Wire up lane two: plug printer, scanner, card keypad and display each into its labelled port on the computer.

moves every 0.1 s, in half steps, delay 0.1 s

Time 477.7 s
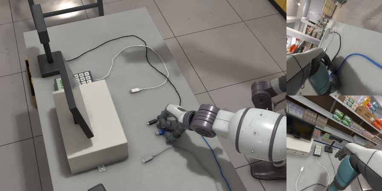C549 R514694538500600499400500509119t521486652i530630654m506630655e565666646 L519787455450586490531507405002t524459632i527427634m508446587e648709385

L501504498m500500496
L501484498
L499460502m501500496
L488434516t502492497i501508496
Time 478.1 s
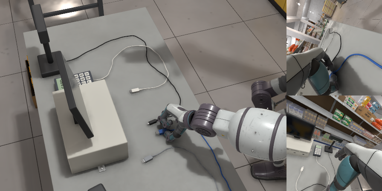C549 R513694538500600499400500509119t521486652i530630654m506630655e565667646 L519785454451586490531507405002t524459632i527427635m508446583e648709385

L478424534t501495499i500505498m500499497
L459442559t501496499i500504498
L443468578502498501500m500498498
L433486591t501495498m500499499
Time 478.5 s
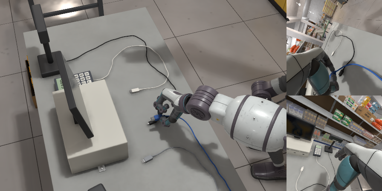C549 R514694538500600500400500509119t521486652i530630654m506630655e565666646 L513772463451586490531507405003t524460633i527427635m509445579e644712385

L431488592e397570526
L435488592501498503500t501494498i501506498e394564536
L435486592t501493497i501507497e399558539
L438494587t501492496i501508496
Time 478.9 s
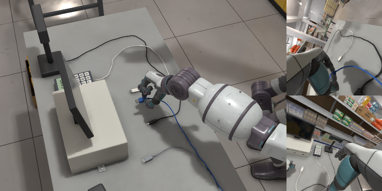C549 R513694538500600500400500509119t521486652i530630654m506630655e565666646 L499770481450586491532508406003t524459633i527427635m509444578e623727390

L437498572501500503500t502491496i502509495
L442514545t502490496
L447526520
L454532499
